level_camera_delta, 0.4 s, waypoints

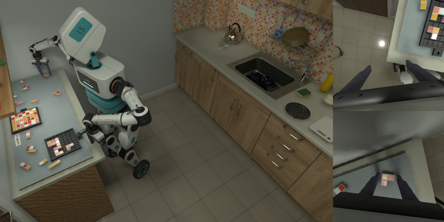R -1095 1220 1654, 0 100 0, 100 0 5, 63. L -410 1150 800, 0 100 0, -78 0 63, 128. Base. Camera 1256, 1 72 70, 100 -1 0

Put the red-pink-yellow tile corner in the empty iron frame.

R500504500500500500476 L500500500 B500500500
